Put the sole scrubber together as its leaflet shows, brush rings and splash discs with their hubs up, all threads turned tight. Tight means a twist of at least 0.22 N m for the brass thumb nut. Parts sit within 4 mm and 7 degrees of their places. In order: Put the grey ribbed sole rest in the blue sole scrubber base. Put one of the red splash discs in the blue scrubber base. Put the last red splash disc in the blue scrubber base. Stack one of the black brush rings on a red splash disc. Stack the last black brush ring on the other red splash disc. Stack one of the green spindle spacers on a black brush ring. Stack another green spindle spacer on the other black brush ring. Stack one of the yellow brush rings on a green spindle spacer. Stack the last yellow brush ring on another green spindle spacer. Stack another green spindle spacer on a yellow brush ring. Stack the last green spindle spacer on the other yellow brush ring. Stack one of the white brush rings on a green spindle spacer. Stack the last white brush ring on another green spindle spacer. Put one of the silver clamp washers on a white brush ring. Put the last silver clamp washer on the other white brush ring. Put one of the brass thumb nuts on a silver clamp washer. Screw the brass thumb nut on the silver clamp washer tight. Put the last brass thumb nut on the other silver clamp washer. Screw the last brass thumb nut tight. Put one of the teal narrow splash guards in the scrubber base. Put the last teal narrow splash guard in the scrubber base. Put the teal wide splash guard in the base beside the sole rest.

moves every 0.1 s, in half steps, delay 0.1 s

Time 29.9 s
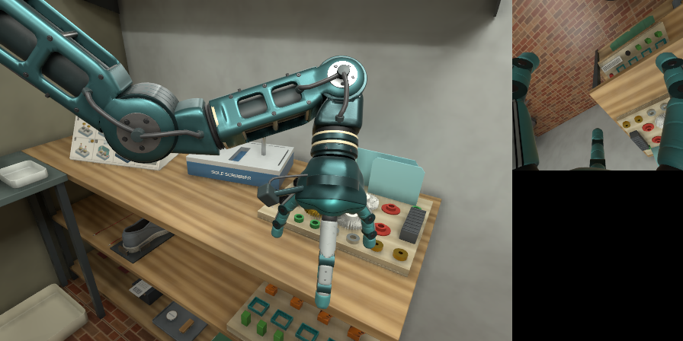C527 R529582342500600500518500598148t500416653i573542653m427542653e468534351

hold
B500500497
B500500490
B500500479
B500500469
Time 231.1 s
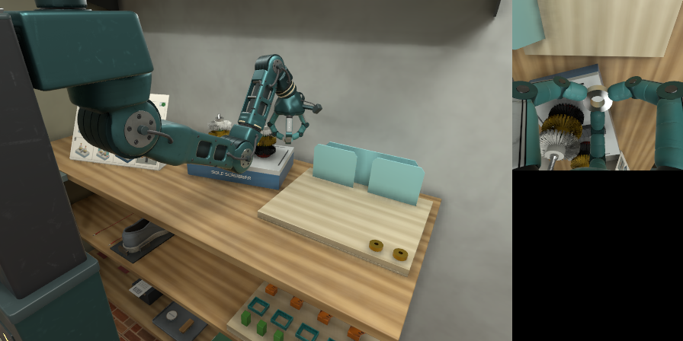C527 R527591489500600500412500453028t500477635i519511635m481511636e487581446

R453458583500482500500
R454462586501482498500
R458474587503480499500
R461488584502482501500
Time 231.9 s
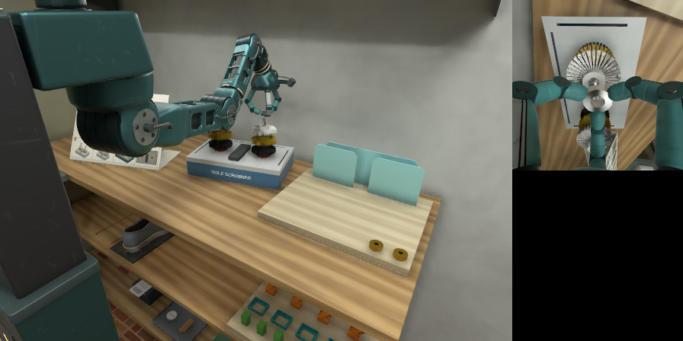C527 R512584521500600499426500433028t500477635i519511635m481511636e478561458

Rm511493492
Rm511493492
R501502498m511493492
R501510498
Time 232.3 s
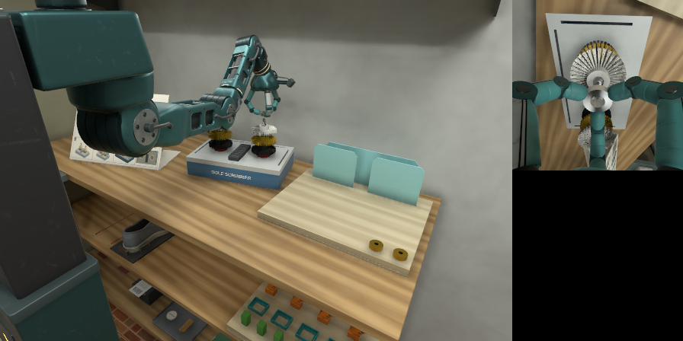C527 R512584521500600500426500433028t500477635i519511635m481511636e478562458

R501520498
R501524498
R500524500
R500522500
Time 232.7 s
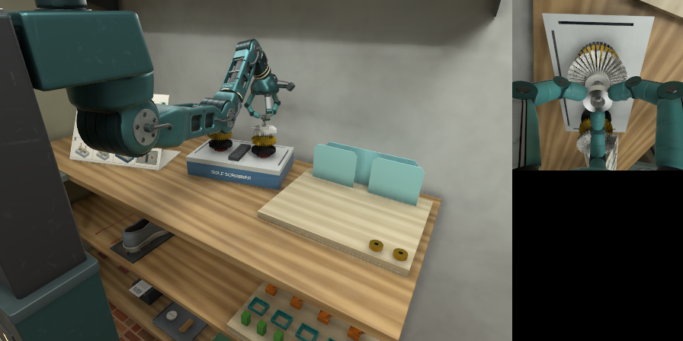C527 R512588521500600500426500433028t500477635i519511635m481511636e478566457

R500520500
R500518500
R500516500t500504498i492495495m509494494
R500510500t500501499i497498498m503498498
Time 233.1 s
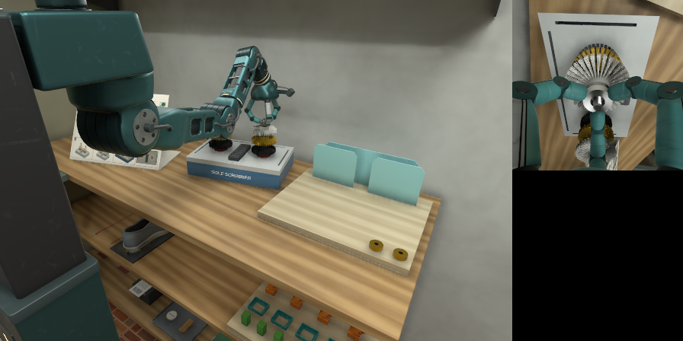C527 R512592521500600500426500433028t500477635i519511635m481511636e478568456

Rt500499500i500500501m500500501
Rt500499500i501501500m499501500
Rt500498500i502501500m498501500
Rt500498500i502501500m498501500
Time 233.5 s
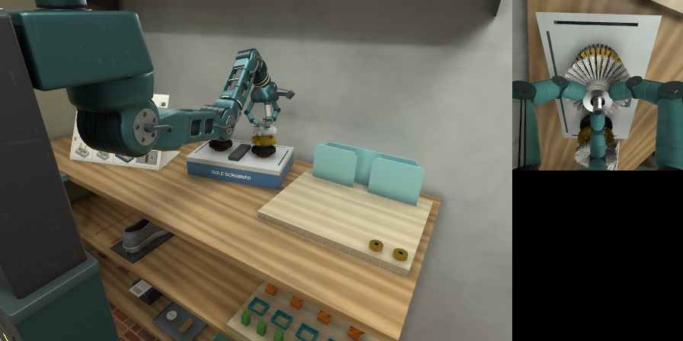C527 R512593521500600500426500433032t500475636i521512636m479512636e478569456

Rt500494500i505503500m495503500
Rm495503500
hold
R500500500m498501500
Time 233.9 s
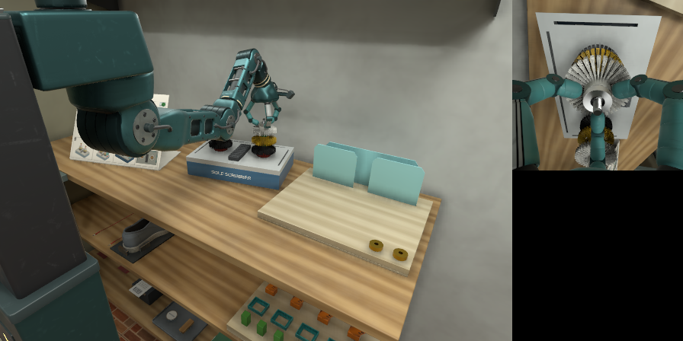C527 R512593521500600500426500433042t500470636i525514636m474515636e478569456

hold
hold
R500476500
R501452498
R505444493500502500500
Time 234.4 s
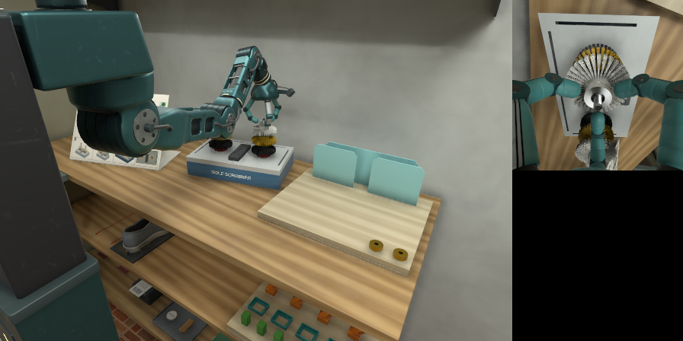C527 R513588521500600500426500433044t500469636i526515636m474515636e478566457

R511452483500508500500
R525476460500518500500
R539500438500526500500
R548520426499532502500
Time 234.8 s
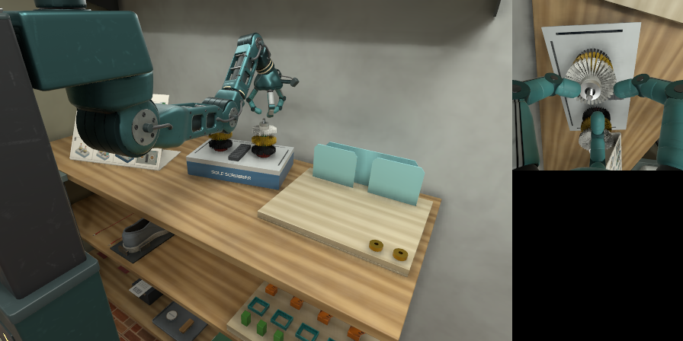C527 R518583513500600501418501443044t500469636i526515636m474515636e481566455

R550528420498536499500
R550532420498538499500
R549534422498538499500
R551536423498538499500
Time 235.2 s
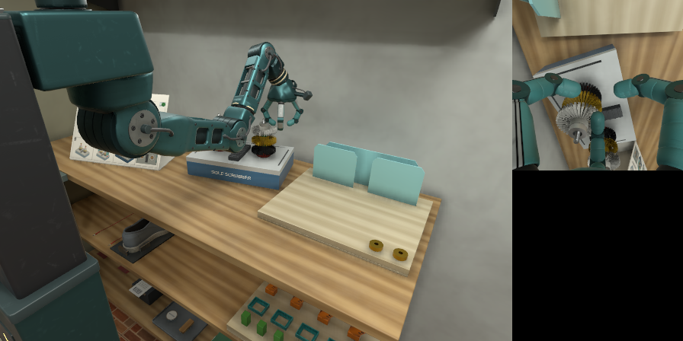C527 R528589495501600501405501468044t500469636i526515636m474515636e487577448

R550536425498536499500
R550536425500536500500
R550536425500538500500
R548536424498538499500
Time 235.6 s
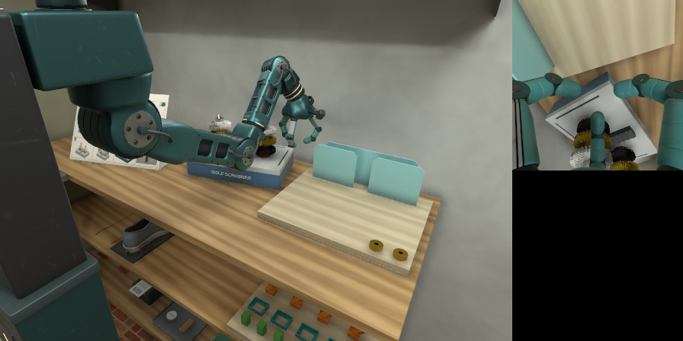C527 R540597478501600501400501496044t500469636i526515636m474515636e492586439

R548536424498538499500
R550536425498538499500
R550536425500536500500
R547534423500536500500
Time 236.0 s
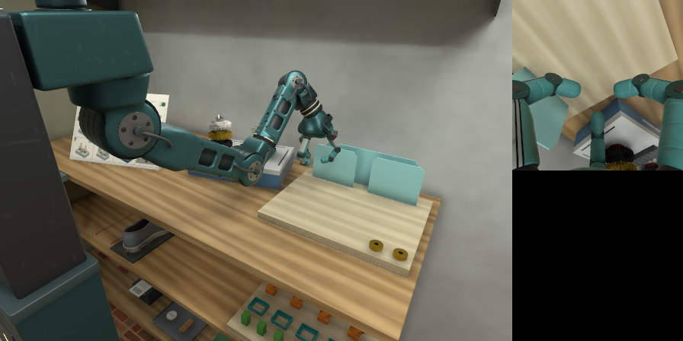C527 R550605461501600500403501524044t500469636i526515636m474515636e497591430

R547532423500538500500
R544532424498538499500
R544532424498538499500
R542530424500538500500
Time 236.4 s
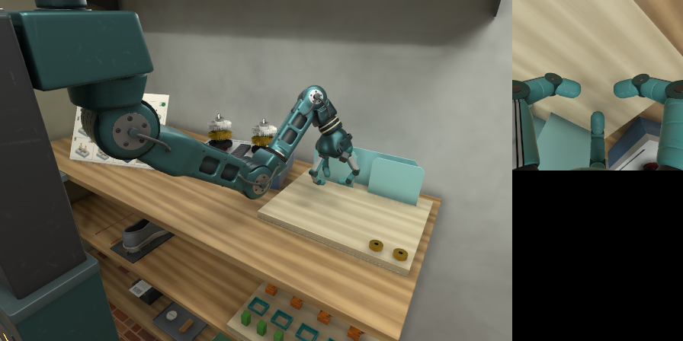C527 R560613444501600500414501551044t500469636i526515636m474515636e502594422

R542530424500536500500
R542530424500536500500
R542528424500538500500
R540528425500538500500
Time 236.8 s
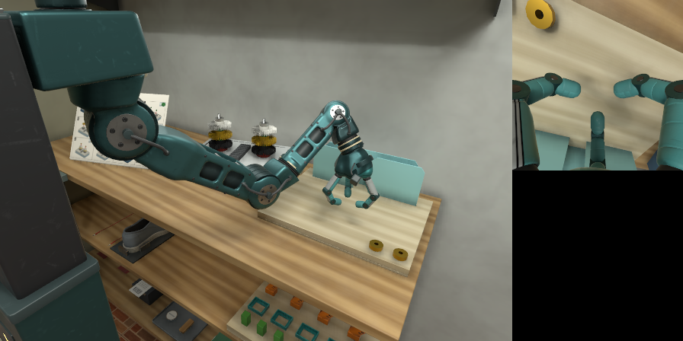C527 R569619427500600500432500574044t500469636i526515636m474515636e507595413

R540528425500536500500
R539528427500536500500
R538526431500534500500
R528520444498526499500
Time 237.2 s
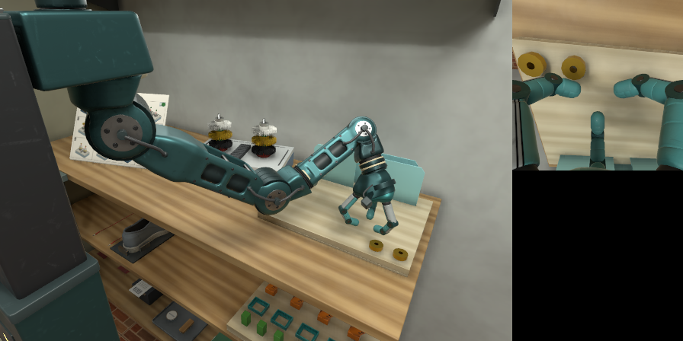C527 R578626411500600501455499589044t500469636i526515636m474515636e513592405

R520512462498518499500
R509506482500510500500
hold
hold
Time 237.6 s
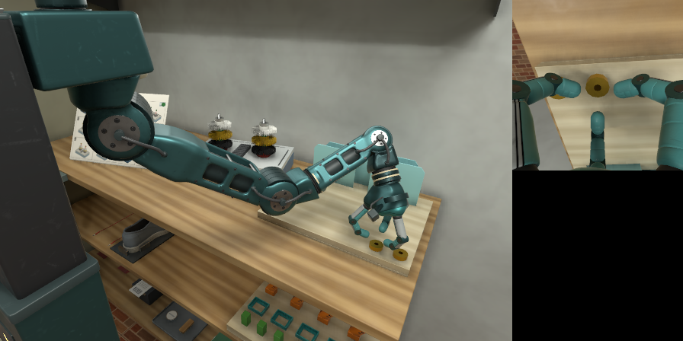C527 R580627406500600501463499593044t500469636i526515636m474515636e515591402

hold
R502520501
R502538501498500499500
R500540500
R499530502
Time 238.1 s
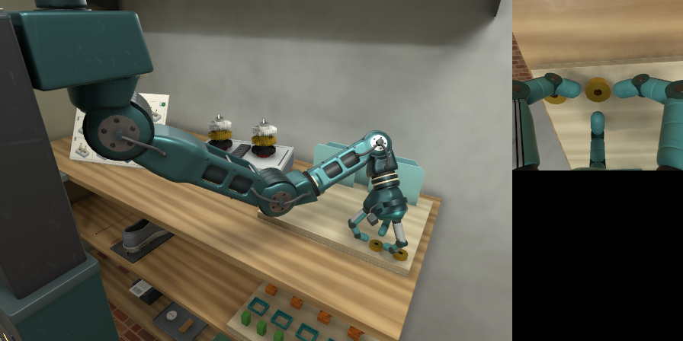C527 R581633406500600500463500593044t500469636i526515636m474515636e514593402

R500516500
hold
R500500500
Ri498499500m502499500
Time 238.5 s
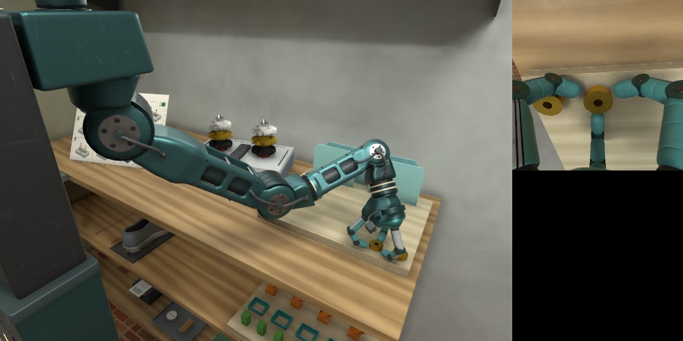C527 R581636406500600500463500593044t500469636i526515636m474515636e513593402

Rt500506500i493496500m507496500
Rt500510500i492495500m509495500
Rt500505500i496498500m504498500
Rt500503501i501500500m504498500
Rt500500499i496498498m504498498
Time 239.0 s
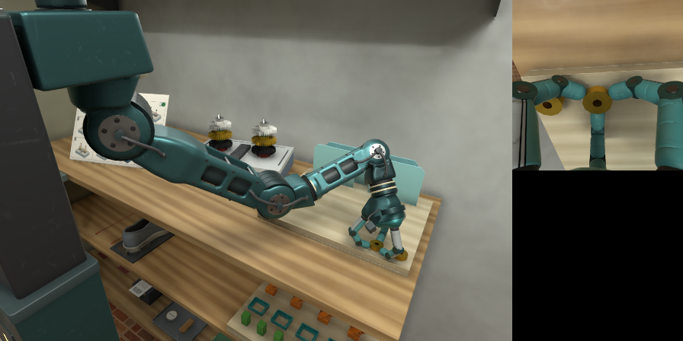C527 R581636406500600500463500593031t500476636i521512637m480512637e513593402

Rt500505496i489494493m511494493
Rt500507494i486492491m512493491
Rt500507495i488493492m511494492
Ri489494494m510494494
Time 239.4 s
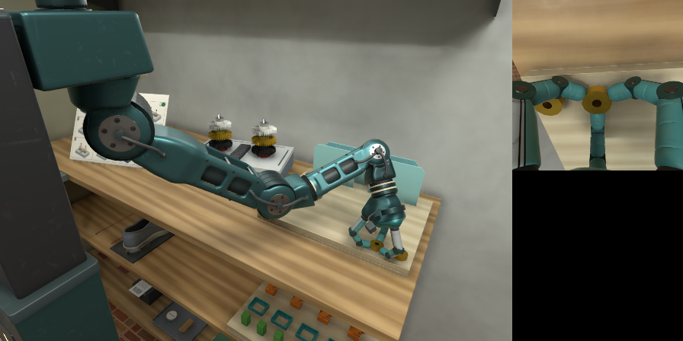C527 R581636406500600500463500593027t500476635i519511635m482510635e513593402

Rt500506497
hold
Rm509495494
R499496502
R497478503500498500500
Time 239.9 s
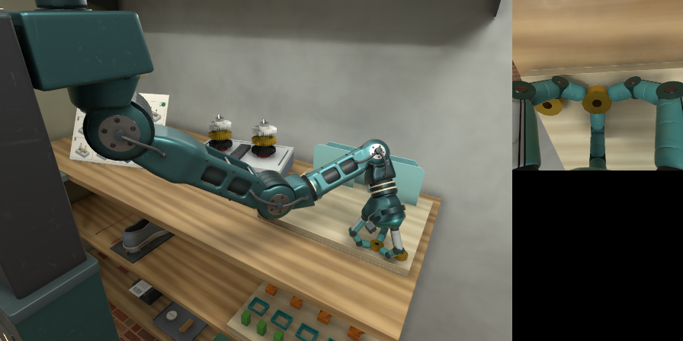C527 R581635406500600500463500593027t500476635i519511635m482510635e513593402

R494456511500494500500i490494494m508495495
R479448535501484498500t500505497
R463452561501472498500t500506497i490493494m509495495
R454462575498464499500t500507496i488492492m510494493
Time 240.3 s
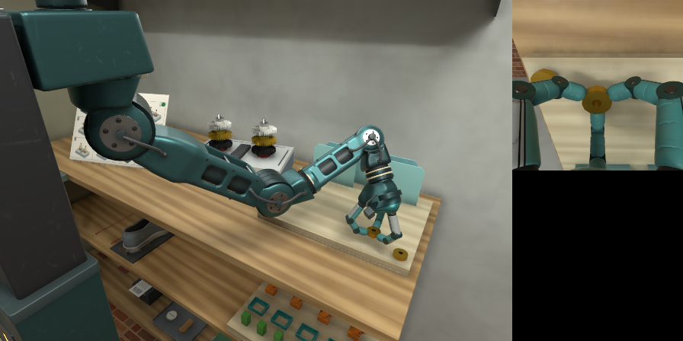C527 R576625414501600500452500588027t500476635i519511635m482510635e511594406

R453468579498462499500t500508495i487491491m512493492
R454470581500462500500t500509495i486491490
R455472579500462500500i487491490
R455474579498462499500i487491491
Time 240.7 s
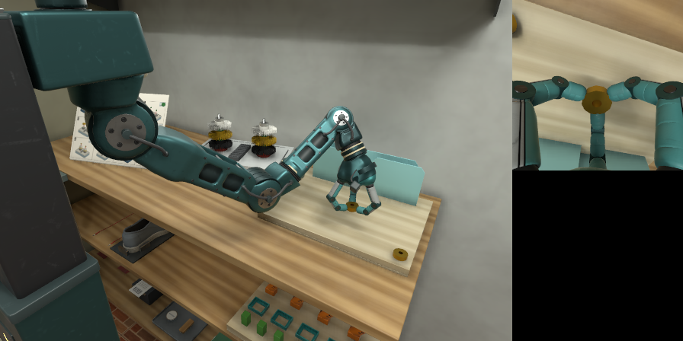C527 R566619431502600500428502570027t500476635i519511635m482510635e505597415

R455474579499464497500i487491491
R452472581501464498500i487491491
R450470580500462500500i487491491
R448468579500462500500i487491491
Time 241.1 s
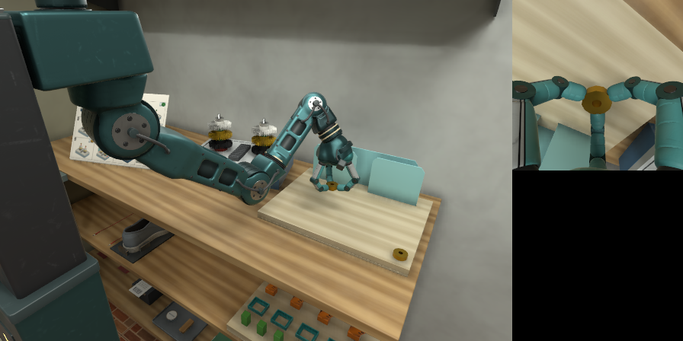C527 R556613449504600499412504547027t500476635i518511635m482510635e498596424

R446466580500462500500i487491491
R443466582497462501500i487491491
R443466582497462501500i487491491
R443466582500462500500i487491491
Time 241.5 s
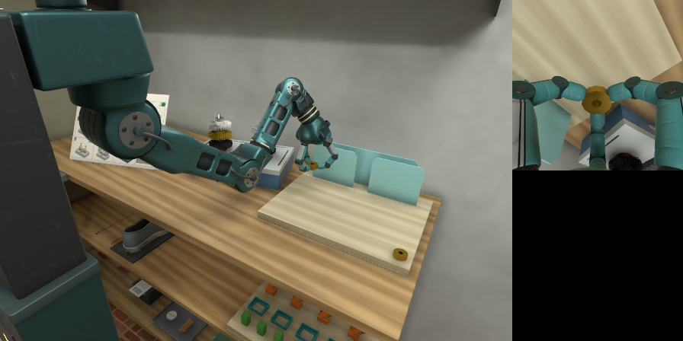C527 R544605467504600499402504519027t500476635i518511635m482510635e492593434

R444464580500462500500i487491491
R444464580500464500500i488491491
R444464580500464500500i488490491
R443468582500462500500i488490491
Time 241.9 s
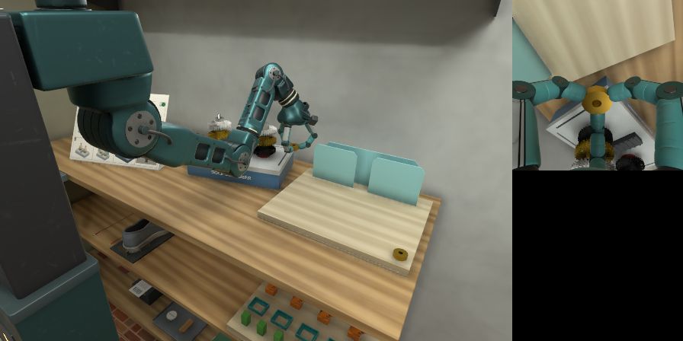C527 R531598485504600499401504490027t500476635i518511635m482510635e486586443

R441470581500462500500i488490491
R441470577500462500500i488490491
R438470571500462500500i488490491m511492493
R436466560500462500500i488490491m511492493
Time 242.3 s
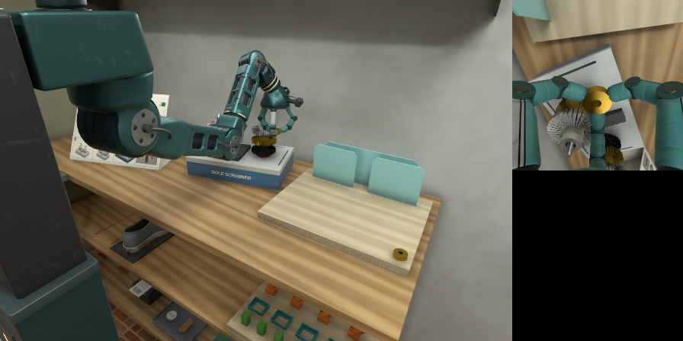C527 R518591502505600499408504462027t500476635i518511635m482510635e479579452

R433462546499462502500i488490491m511492493
R430462541499462502500i488490491m511492493
R428466540499464502500i488490491m511492493
R425474543499464502500i488490491m511492493
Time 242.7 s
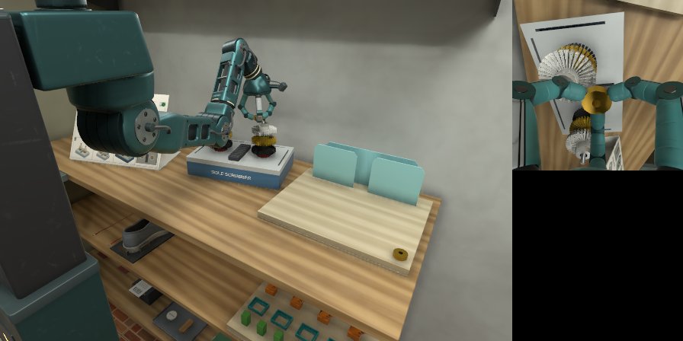C527 R503583512504600499422503437027t500476635i518511635m482510635e472572457

R423480549499462502500i488490491m511492493
R420488556501462503500t500508496i488490491m511492493
R416494561501464503500i488490491m511492492
R416500563501466504500i488490491m511492492
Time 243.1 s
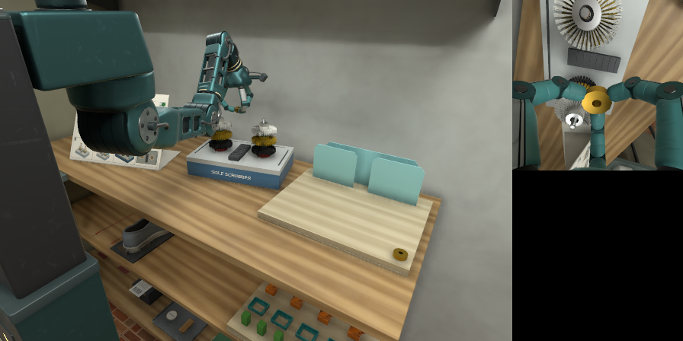C527 R485580525503600500443501418027t500476635i518511635m482510635e463566461

R420506558501470504500i488490491m511492492
R438510544501476504500i489490492m511492493
R459512530501484503500i489490492m511492493
R482508515i489490492m511492493
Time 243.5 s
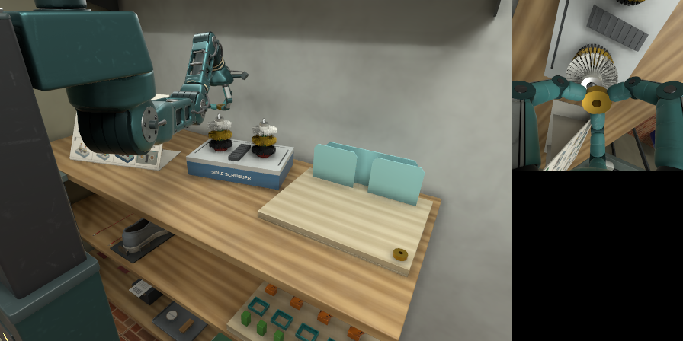C527 R471583535501600499460499409027t500476635i519511635m482510635e457560464

R496502505502498501500i489489492m510492493
Ri489489492m510492493
Ri489489492m510492493
R501500498i489489491m510492493
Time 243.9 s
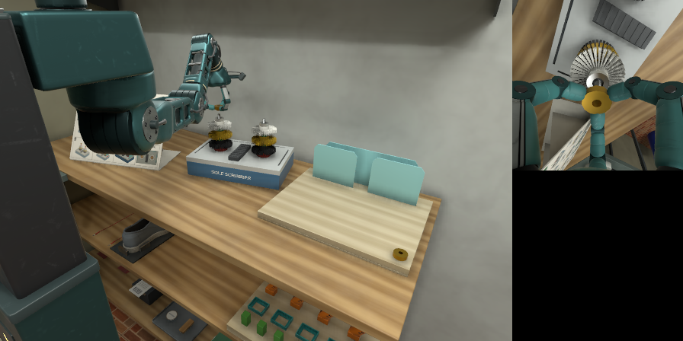C527 R470583536500600500461500408027t500476635i519511635m482510635e457560464

R501504498i489489491m510492493
R501508498i489489491m510492493
R501510498i489489491m510492493
R501512498i489489491m510492493
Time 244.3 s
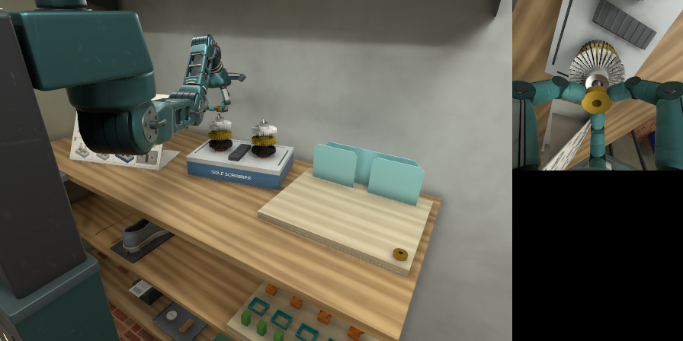C527 R470585535500600500460500408027t500476635i519511635m482510635e457562463

R501512498i489489491m510492493
R500510500i489489491m510492493
R500510500i489489491m510492493
R500510500i489489491m510492493
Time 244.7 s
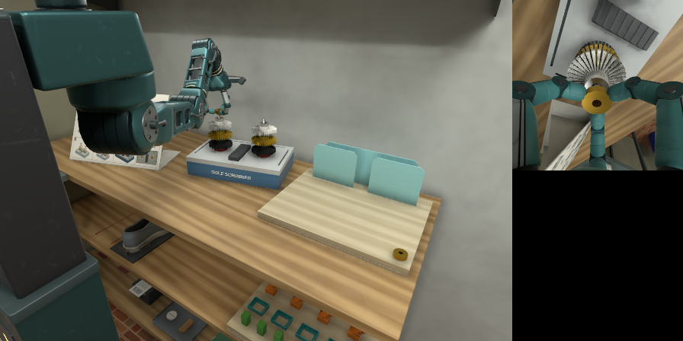C527 R470587535500600500460500408027t500476635i518511635m482510635e457564463

R500510500i489489491m510492493
R501510498i489489491m510492493
R501506498i489489491m510492493
Ri489489491m510492493
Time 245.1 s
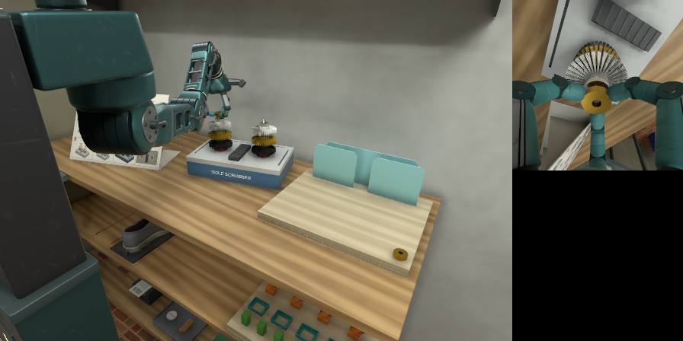C527 R470589535500600500460500408027t500476635i518511635m482510635e456565463

Ri489489491m510492493
Ri489489491m510492493
Rt500507497i491490493m508493495
R502502501t500505498i493491495m505495497
R504502501500506500500t500503498i495493496m503496498
R504502501502532501500t500502499i496494497m502497499
R502502501500558500500i497495497m502497498
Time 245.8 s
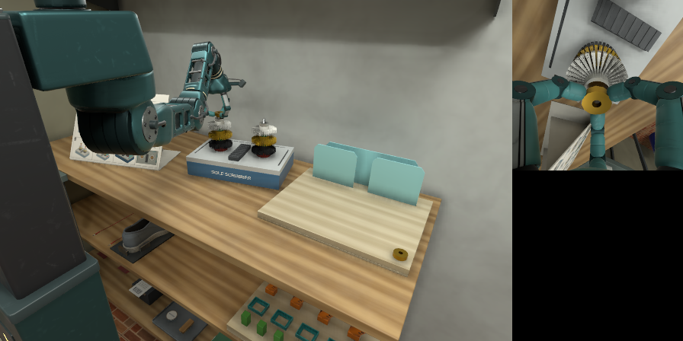C527 R471589535500600500456500410028t500476635i518511635m481511636e456564463

R502502501500570500500t500502499i497495498m502497499
R501502503500572500500i498497499m502497499
R501502503500570500500t500501500i499499500m501499500
R501502503500564500500t500499500i501500500m501500500
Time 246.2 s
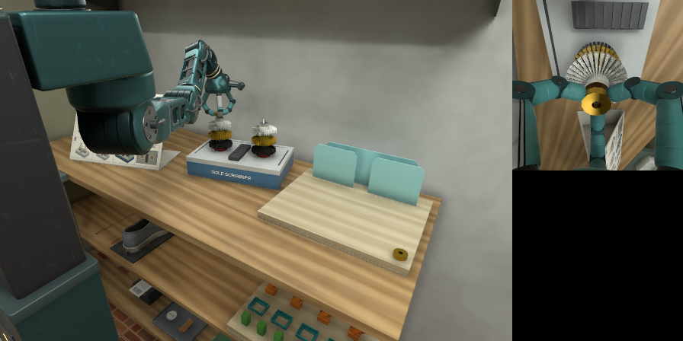C527 R471589535500600500417500444029t500476635i518511635m480511636e452555465

R502502501500524500500t500498500m499500500
R502502501500470500500t500497500i502501500m499501500
R502502501500440500500t500497500i502501500m498501500
R502500501500422500500t500502501i499500500m502499499
